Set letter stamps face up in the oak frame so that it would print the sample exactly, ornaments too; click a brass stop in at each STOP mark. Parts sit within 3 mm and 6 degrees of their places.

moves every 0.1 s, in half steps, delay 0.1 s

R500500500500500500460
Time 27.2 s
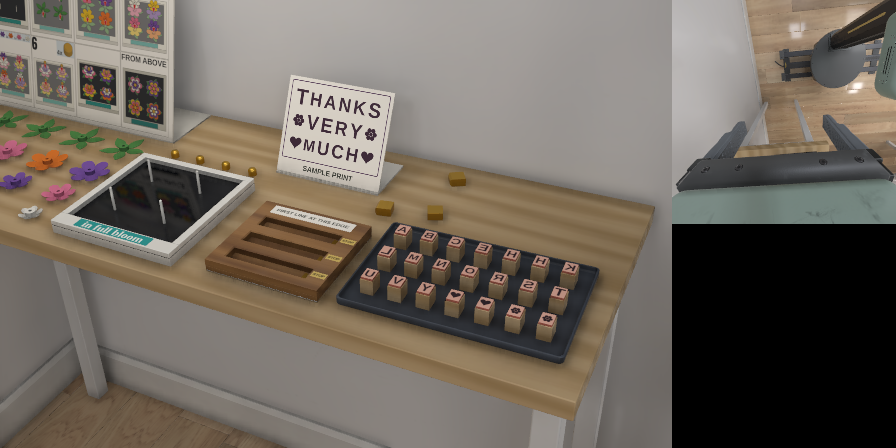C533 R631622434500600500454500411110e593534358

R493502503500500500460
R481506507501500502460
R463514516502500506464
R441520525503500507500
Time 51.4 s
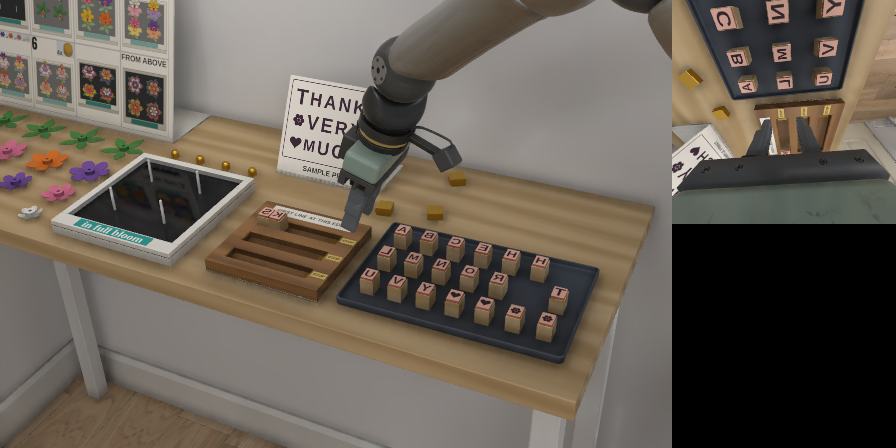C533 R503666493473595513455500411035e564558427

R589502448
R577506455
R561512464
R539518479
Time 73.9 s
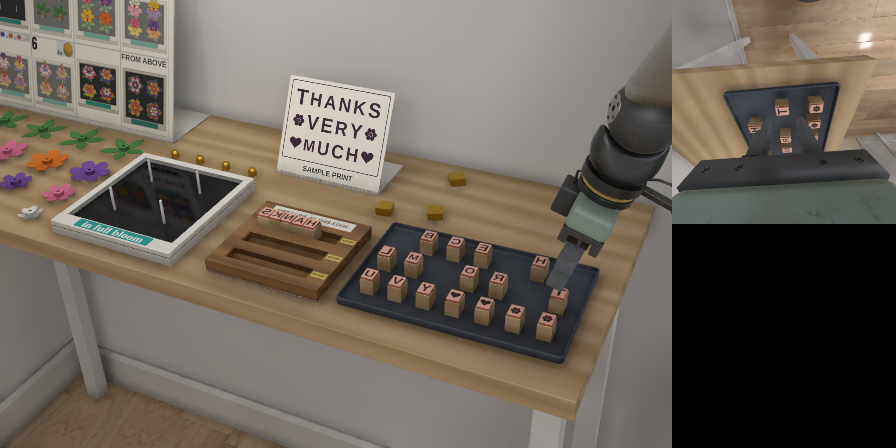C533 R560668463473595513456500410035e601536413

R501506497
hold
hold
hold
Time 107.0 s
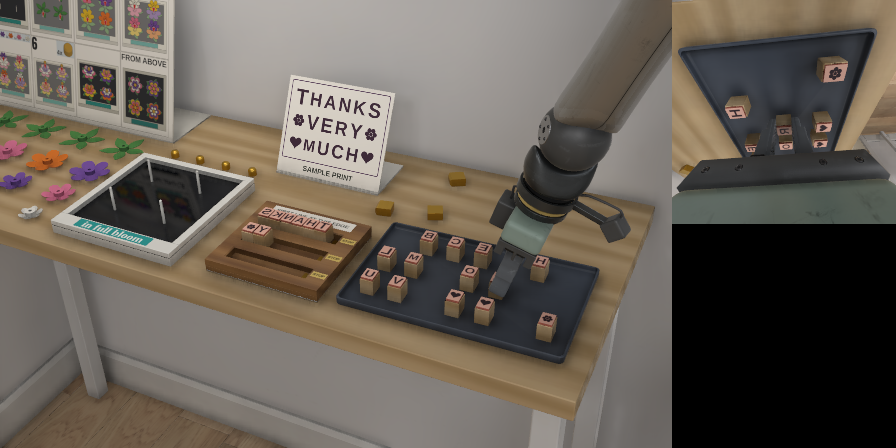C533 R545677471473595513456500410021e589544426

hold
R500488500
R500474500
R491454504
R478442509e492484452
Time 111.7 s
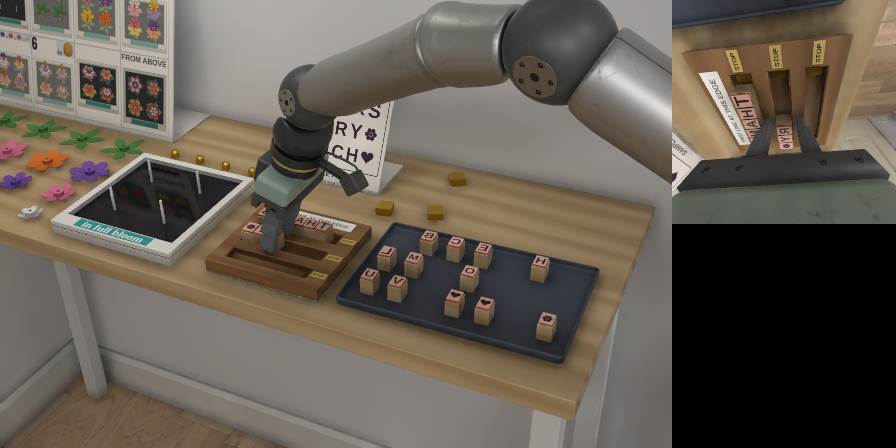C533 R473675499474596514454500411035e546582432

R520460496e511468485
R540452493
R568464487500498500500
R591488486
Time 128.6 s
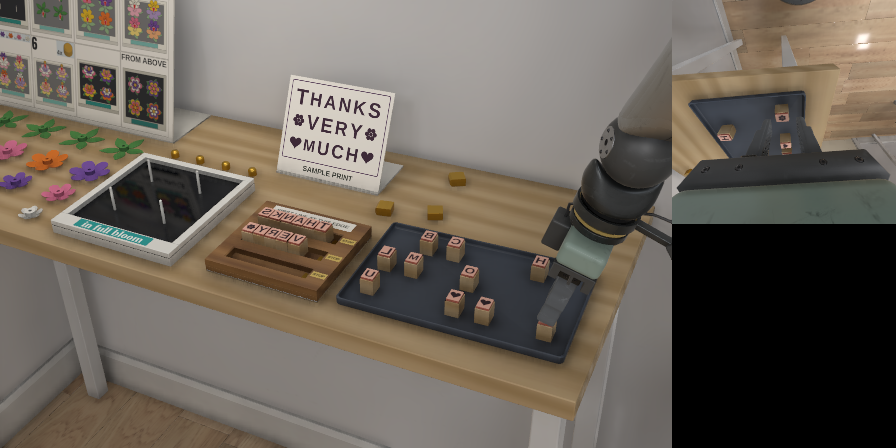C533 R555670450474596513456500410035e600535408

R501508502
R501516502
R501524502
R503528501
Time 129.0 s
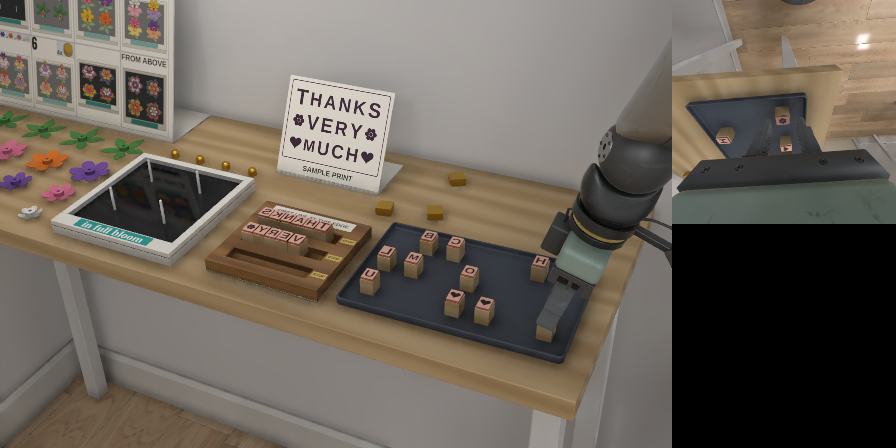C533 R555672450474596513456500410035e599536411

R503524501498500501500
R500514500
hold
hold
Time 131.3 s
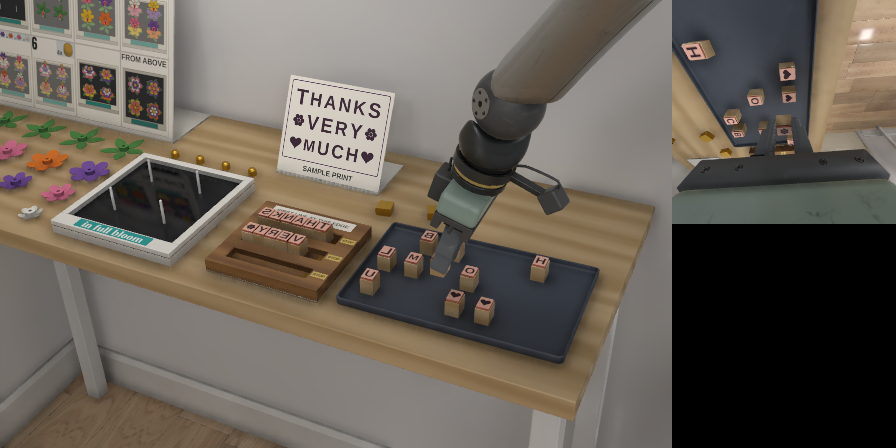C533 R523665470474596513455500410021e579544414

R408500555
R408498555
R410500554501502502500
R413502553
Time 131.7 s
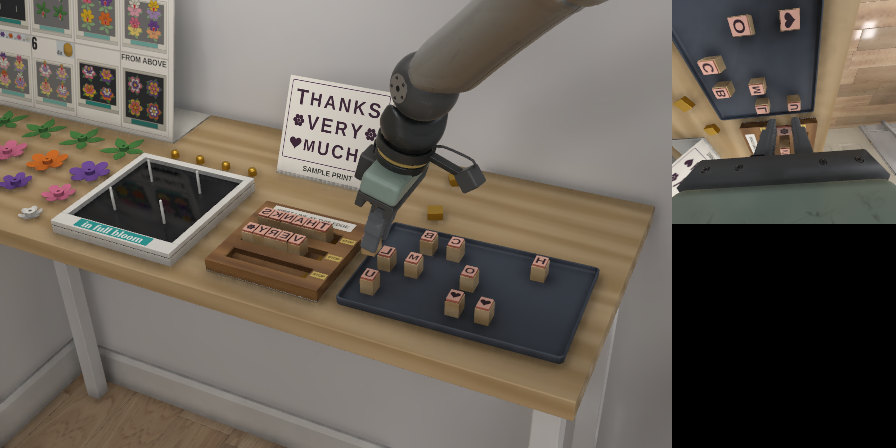C533 R503665482475596513455500411021e565554420

R427514545
R447528534
R470528518
R491522505
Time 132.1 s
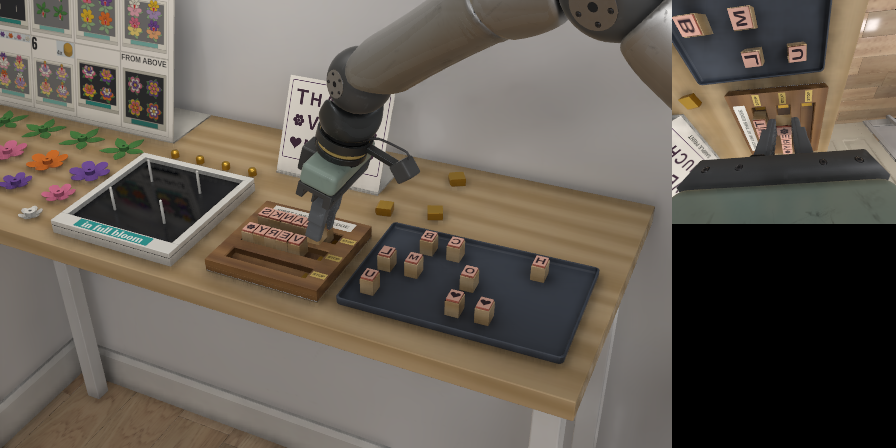C533 R487668492475596513454500411021e555567426

R500512500
R500506500
hold
hold
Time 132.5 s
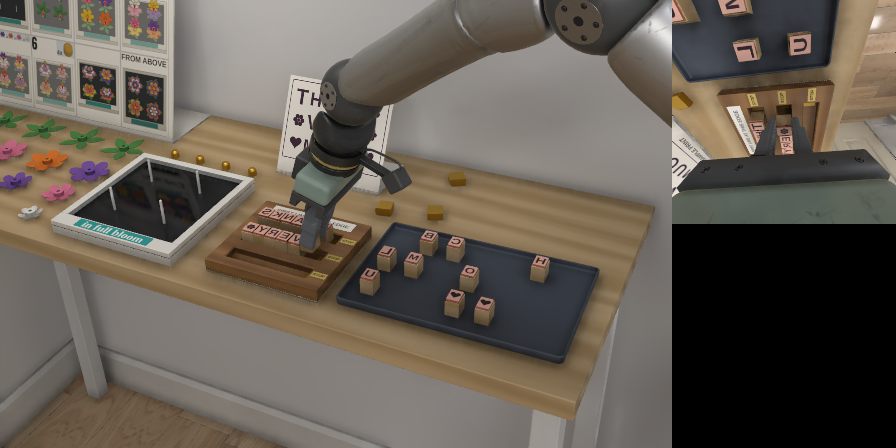C533 R485672492474596513454500411021e553569427

R500506500
R500510500
R500514500
R500514500
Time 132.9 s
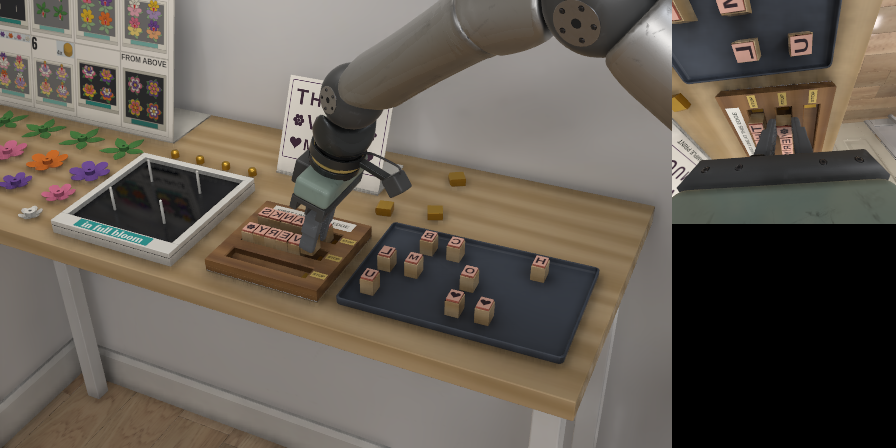C533 R485673492474596513454500411021e553570428

R500512500
R498508501
R498504501
R498502501
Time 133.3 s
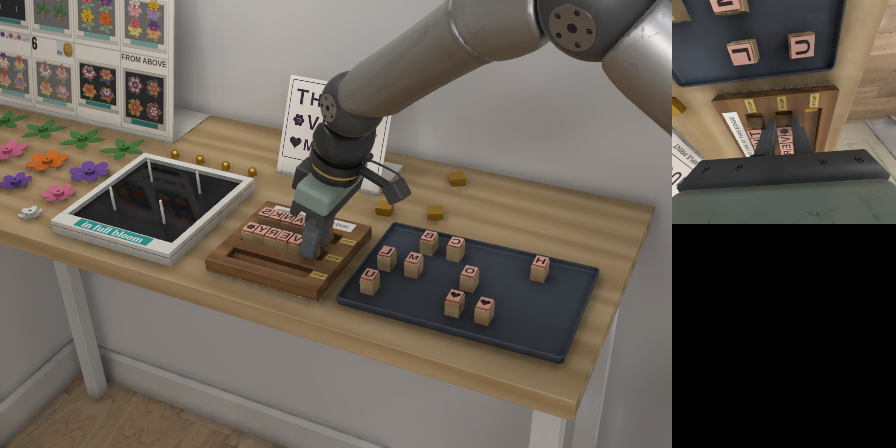C533 R485675492474596513454500411021e552571428

R498500501
hold
hold
R500500500500500500514
hold
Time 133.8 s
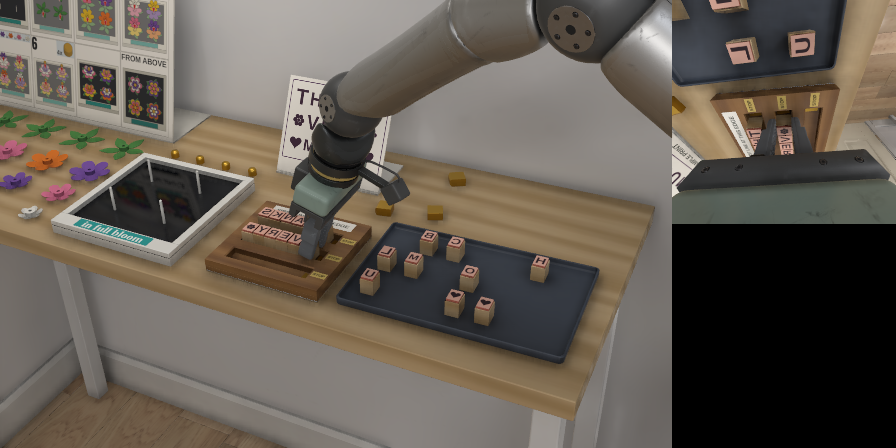C533 R485675493474596513454500411021e552571429

hold
hold
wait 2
R500490500
R502478499
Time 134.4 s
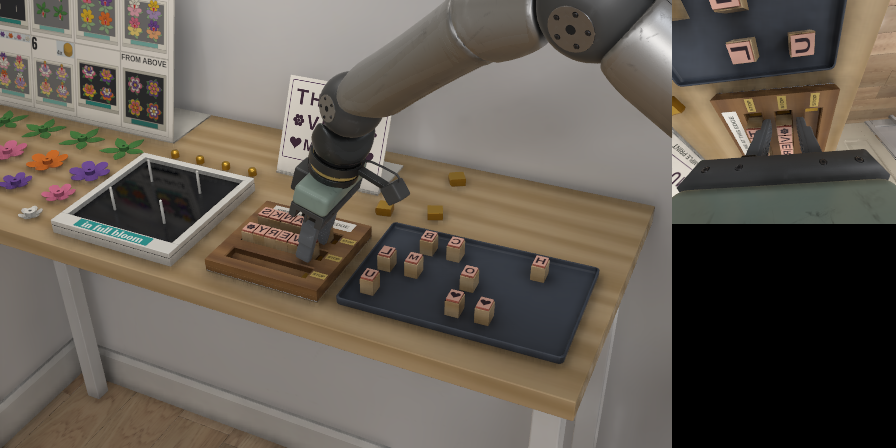C533 R485675493474596513454500411035e552571429

R512460491
R529452480
R553466465
R570486454
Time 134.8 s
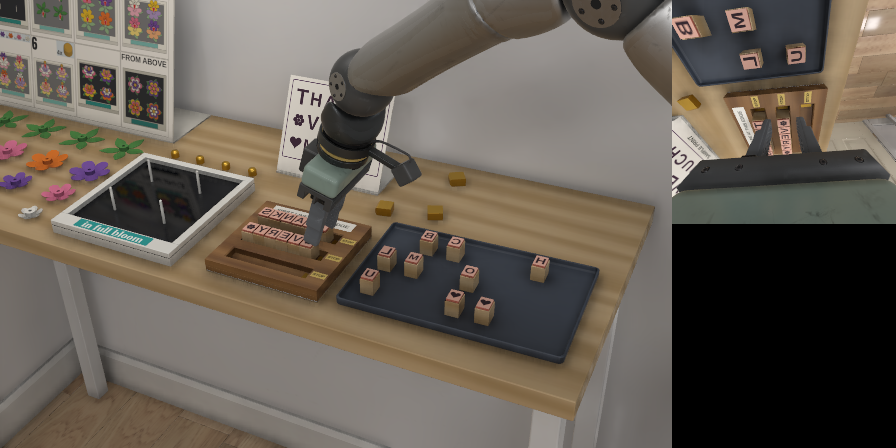C533 R490667489474596513454500411035e556565426

R579496448500498500500
R580500447
R580500446
R580500446e548458469
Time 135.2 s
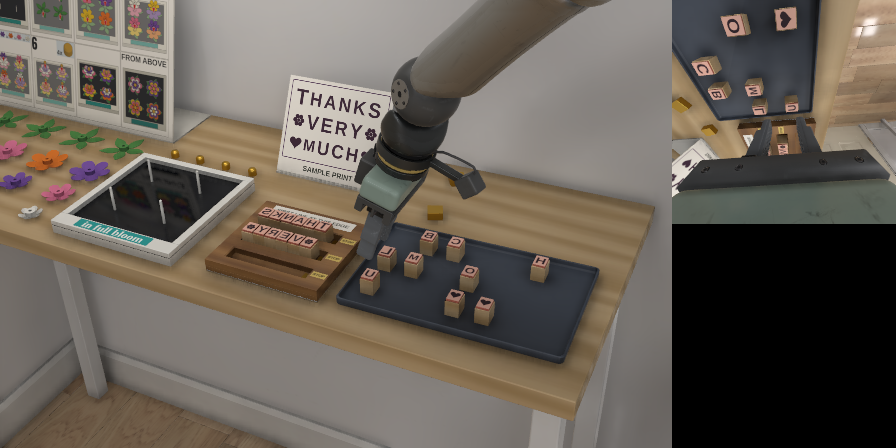C533 R507666478473595513455500411035e567552420

R579500448
R575502450499498498500
R565508458
R552514467
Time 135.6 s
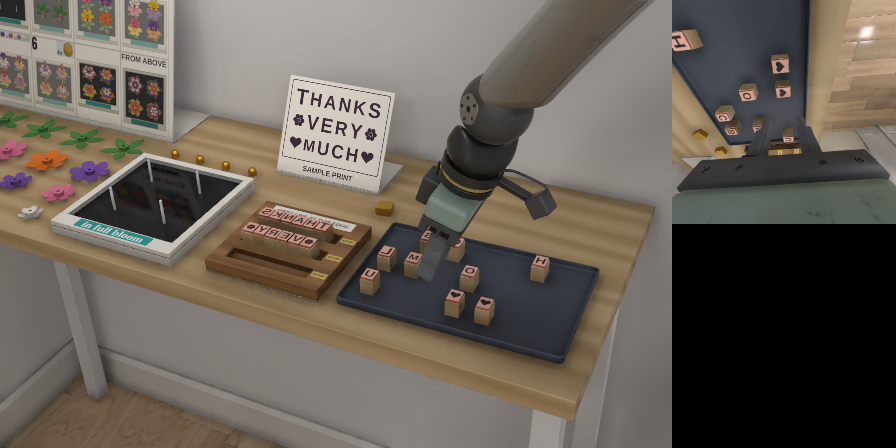C533 R524666466473596513456500410035e579544414

R529518480
R512516491
R504512499
hold
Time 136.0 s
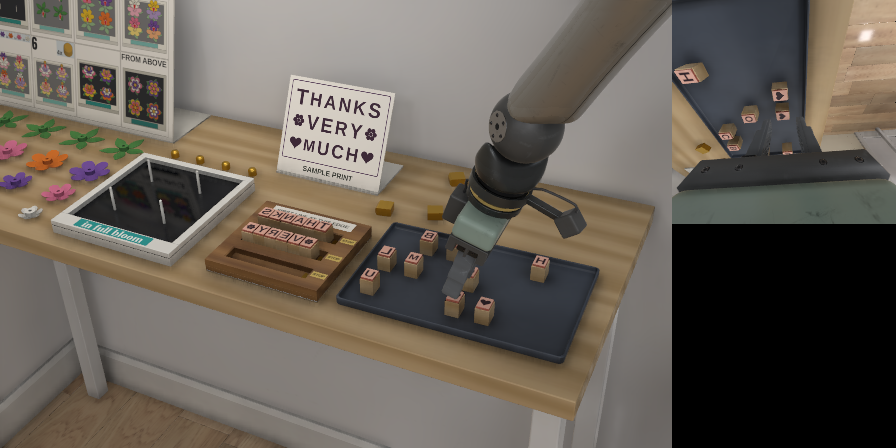C533 R530670463474596513456500410035e583542414

hold
hold
R500508500
R500518500
R500526500
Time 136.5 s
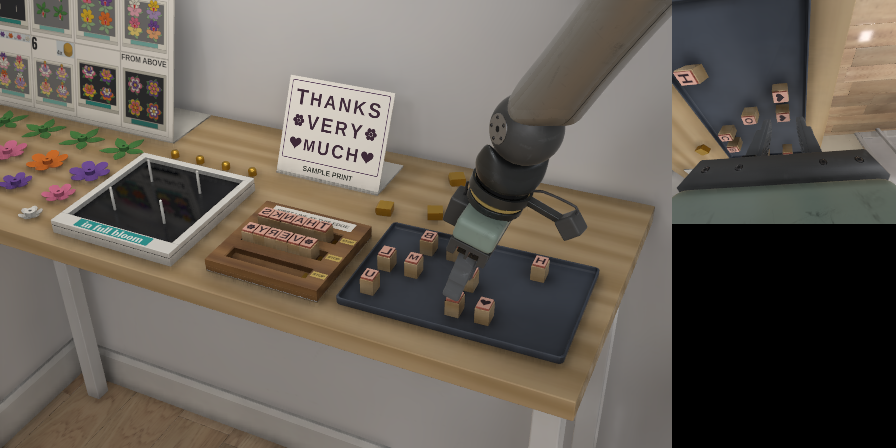C533 R530671463474596513456500410035e582542415

R501528502
R501522502
R500514500
hold
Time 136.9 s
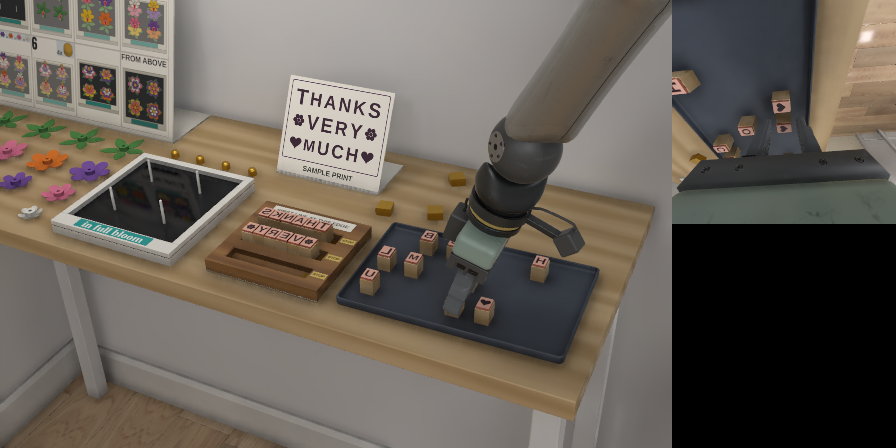C533 R530676463474596513456500410035e580545419

R500502500
hold
R500500500500498500465
hold
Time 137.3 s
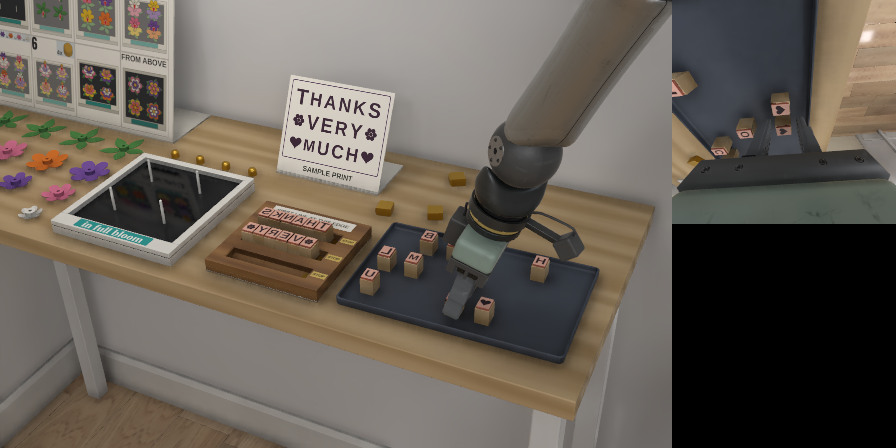C533 R530677463474596513456500410035e580545419

hold
R500500500
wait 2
R500488500
R498474501
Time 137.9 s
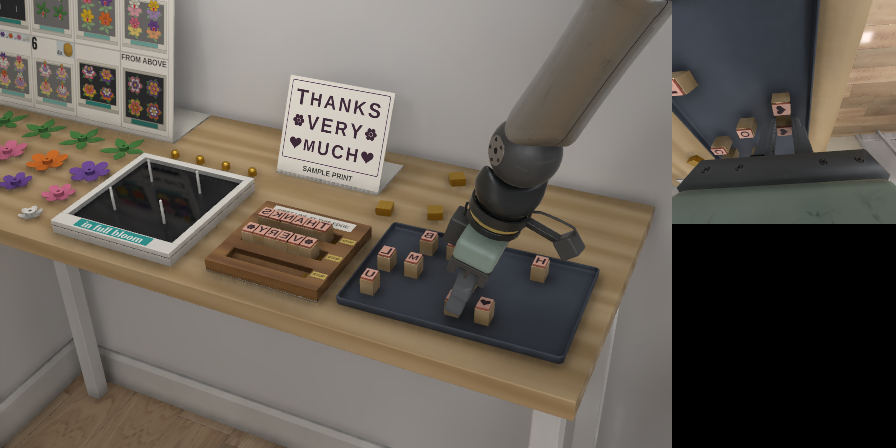C533 R530677463474596513456500410021e580545420

R491454504
R478442511
R450456521500502500500
R421482535
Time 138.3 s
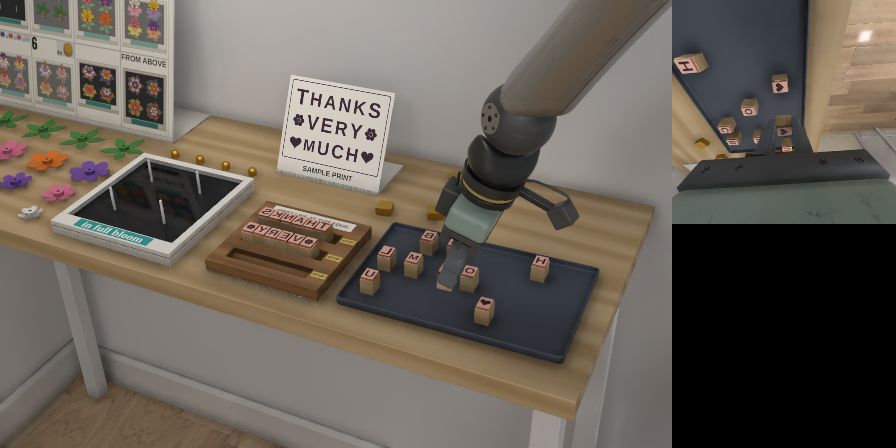C533 R526666465473596513456500410021e582542413

R408498540
R406498541
R407500542e436544512
R406500541
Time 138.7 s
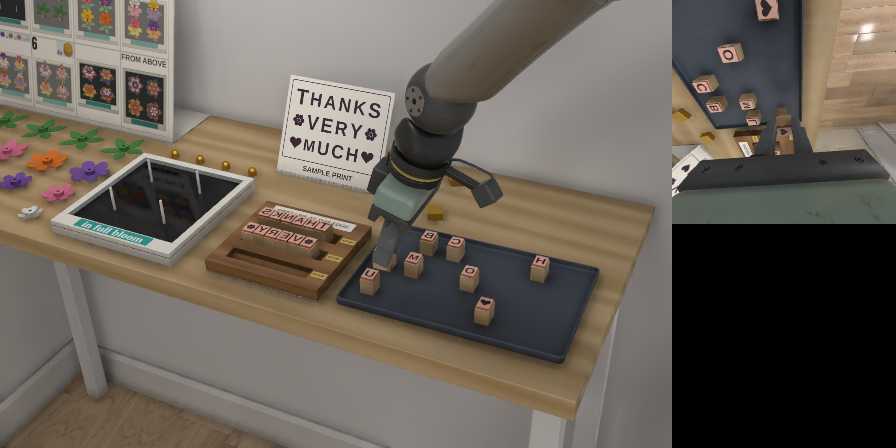C533 R506665473474596513456500410021e570549415

R406500541501502502500
R409500542
R406500541
R406500541
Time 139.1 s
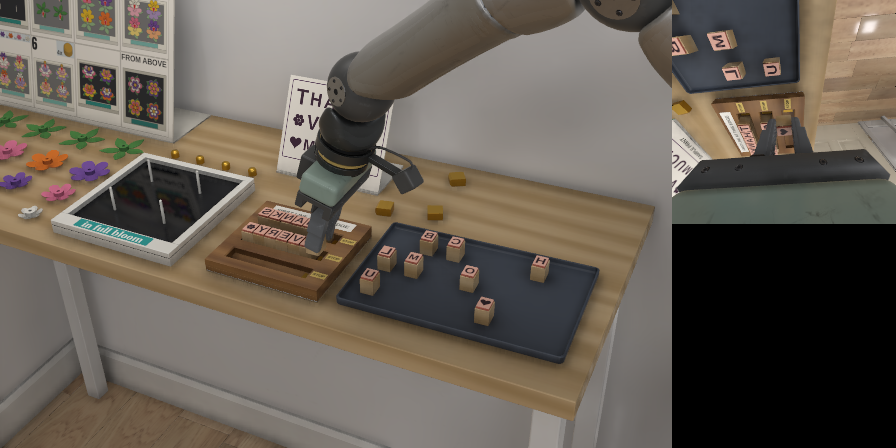C533 R485665482474596513455500411021e557561419

R409500542
R413502540
R429516532501502502500
R450530521
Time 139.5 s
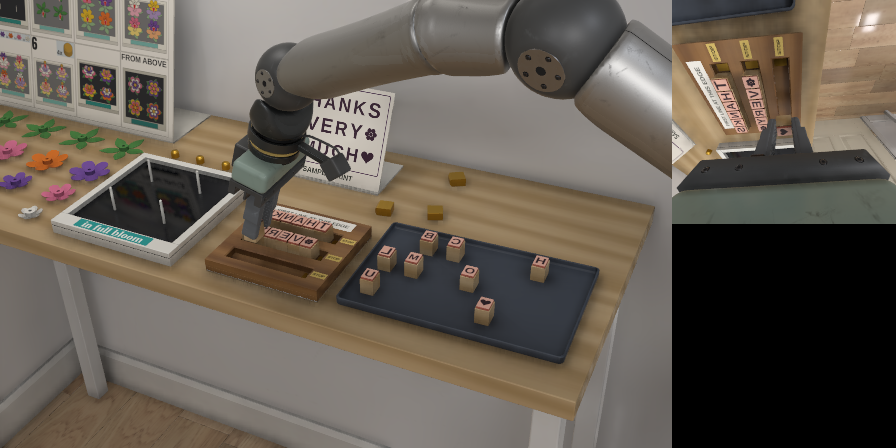C533 R466666491474596513455500411021e546578426

R472528511
R491520504
R499512503
R501506502
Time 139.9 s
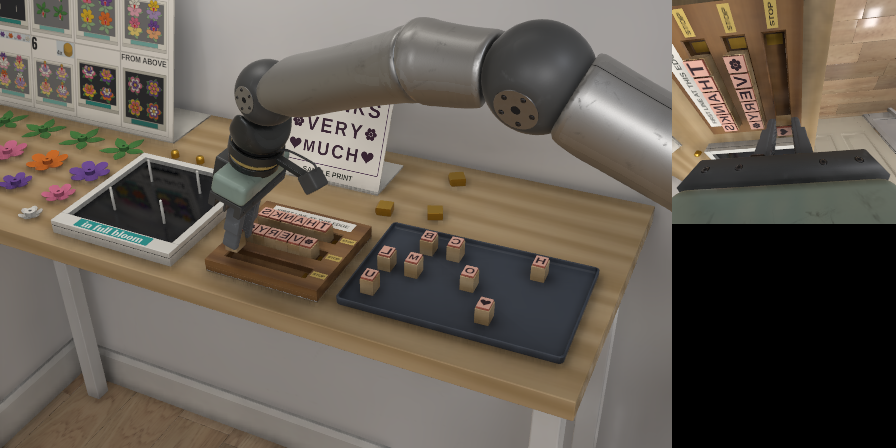C533 R460671493474596513454500411021e541588429

hold
hold
hold
R500506500
R502510499502500499500
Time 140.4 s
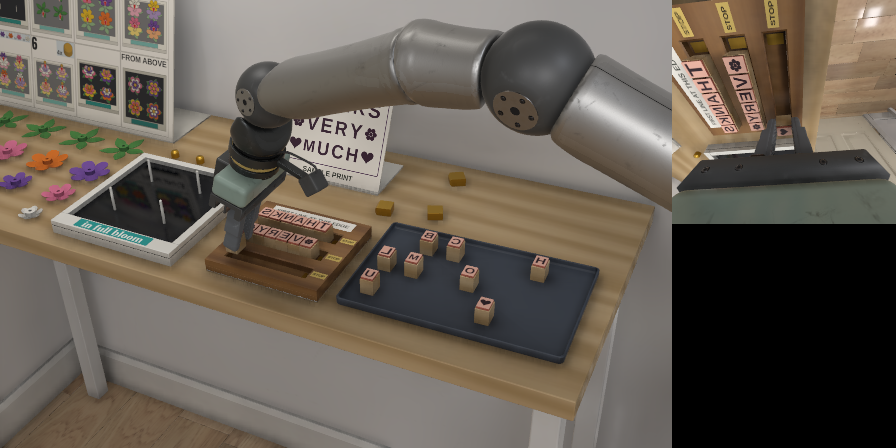C533 R460672493474596513454500411021e541588429

R502514499
R500512500
R498512501
R498506501
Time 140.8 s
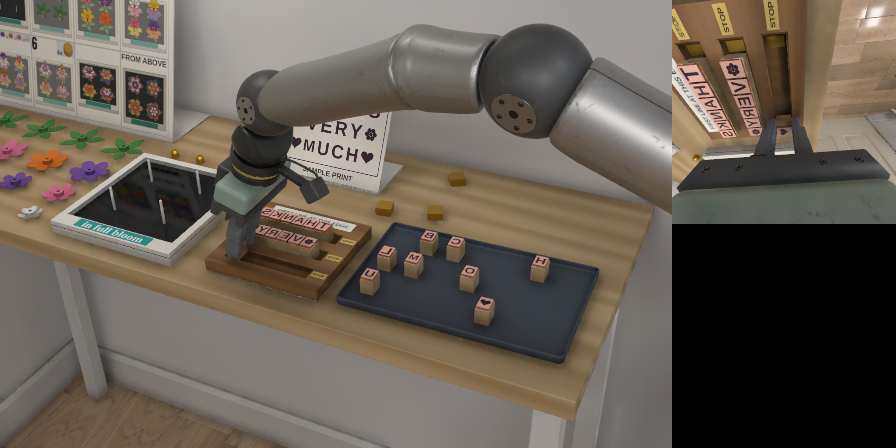C533 R461674493474596514454500411021e541589429

R496504501
hold
hold
hold
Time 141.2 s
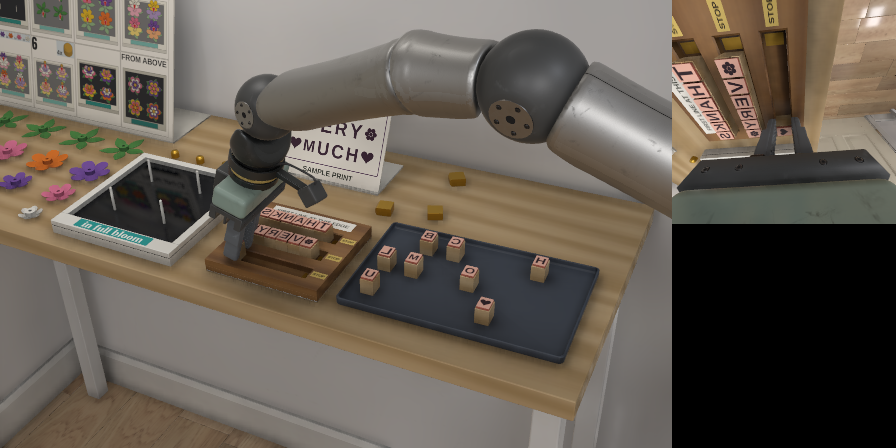C533 R460675493474596514454500411021e541590430

R500500500500500500514
hold
hold
hold
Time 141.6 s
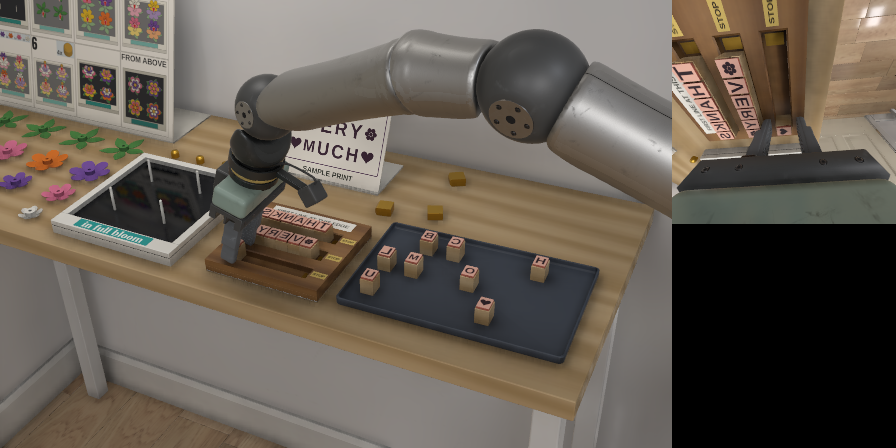C533 R460675493474596514454500411035e541590430

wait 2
R500488500
R504474500
R525458497
R548452492
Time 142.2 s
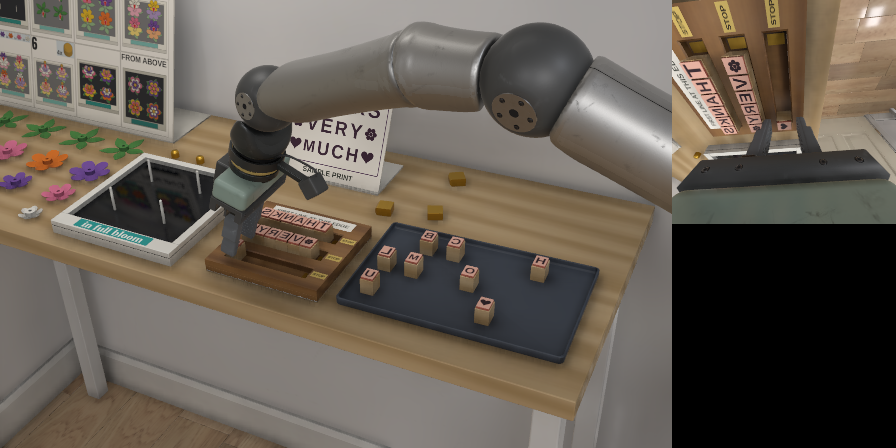C533 R461672493474596514454500411035e541589429

R577466487
R597488486
R606498485499498498500e551426482
R607500482e552434484
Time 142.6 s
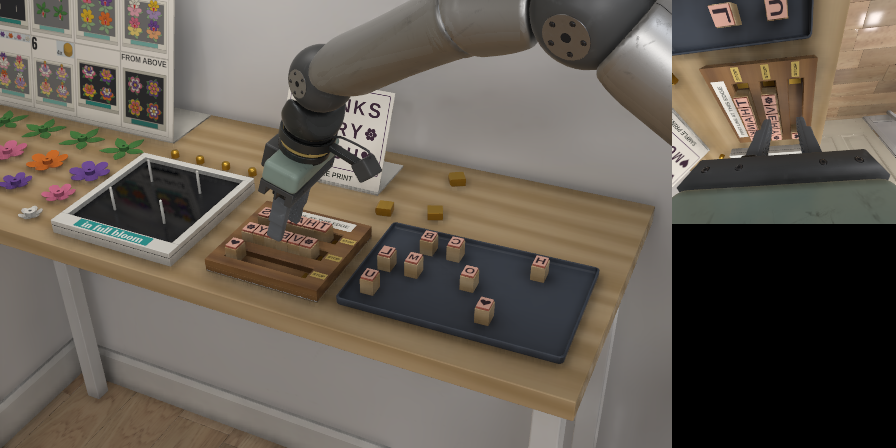C533 R479666491474595514454500411035e550571425

R607500482e557440491
R608500484e560444494
R606500485e559450497
R606500485e561456496
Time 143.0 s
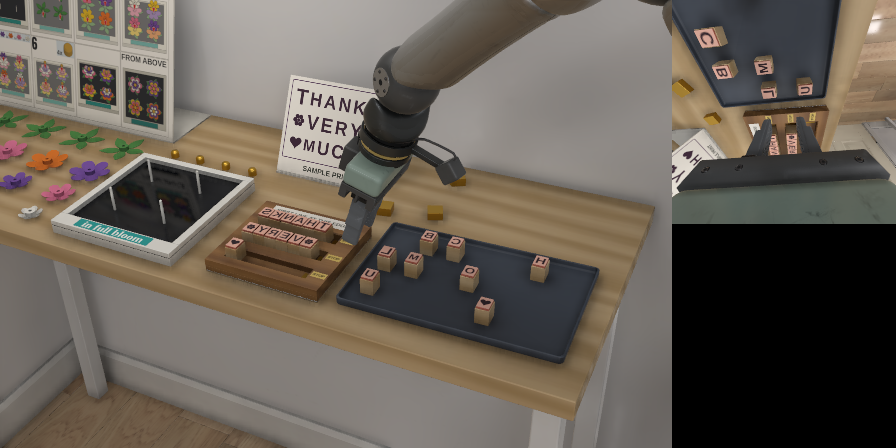C533 R503666487474595514455501411035e563557423

R606500485e561460496
R608500484e563462497
R608500484497498499500e563466497
R605500483
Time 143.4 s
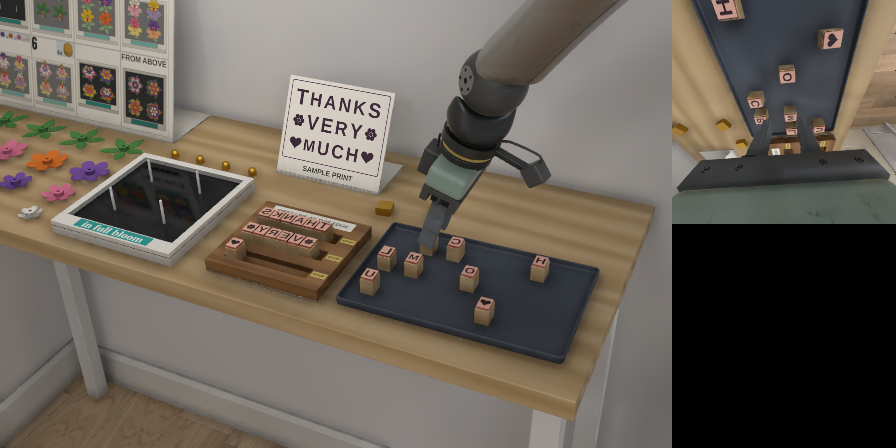C533 R527666484474596514455500411035e577547422

R603500484
R603502484
R592506488500500500500
R573512489
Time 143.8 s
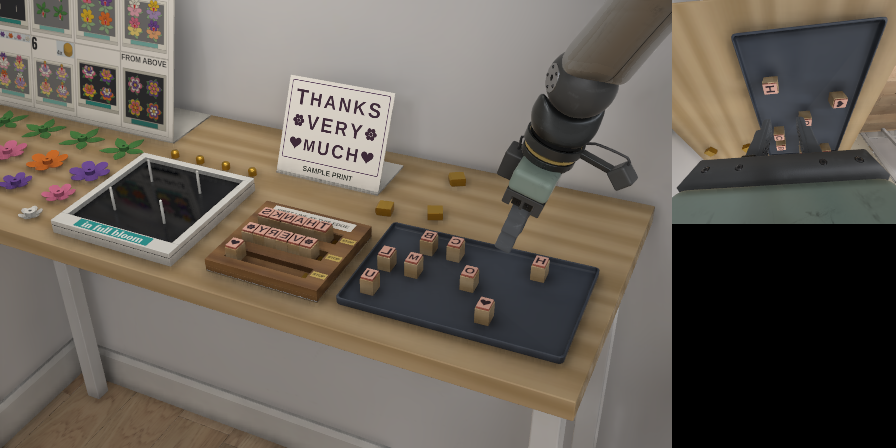C533 R550666480474596513456500410035e591541421

R547518493
R520518496
R506514500
hold
